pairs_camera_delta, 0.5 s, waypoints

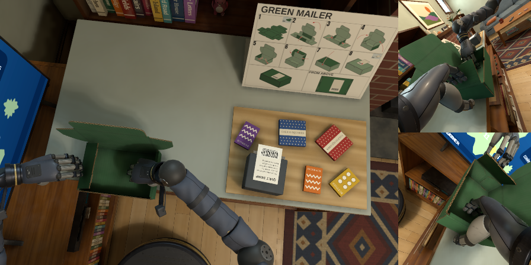R -165 154 1027, 6 23 97, -99 -13 9, 69, tips 15 5 124, 21 88 126, 4 89 126, -12 89 122, -27 90 109. L -392 131 959, 38 14 91, -90 29 33, 52, tips 15 -13 124, 21 -79 125, 4 -83 125, -13 -83 122, -27 -84 109. Base. Camera 1214, 0 -24 -97

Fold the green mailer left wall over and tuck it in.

R: position x=+2 y=+4 z=+12 rotation rx=-1.0 ry=+1.9 rz=-0.6 grip=+4 thumb thumb_x=+0 thumb_y=+0 thumb_z=+0 index index_x=+1 index_y=+0 index_z=+0 middle middle_x=-2 middle_y=+8 middle_z=+1 ring ring_x=+0 ring_y=-1 ring_z=+0 little little_x=+0 little_y=+1 little_z=+0 | L: position x=+16 y=-6 z=+16 rotation rx=+0.3 ry=+3.9 rz=+9.8 grip=+3 thumb thumb_x=+0 thumb_y=+1 thumb_z=+0 index index_x=+0 index_y=-6 index_z=+0 middle middle_x=+0 middle_y=+1 middle_z=+0 ring ring_x=+0 ring_y=+1 ring_z=+0 little little_x=+0 little_y=+0 little_z=+0 | base forward=+0 left=+0 turn_left=+0.0
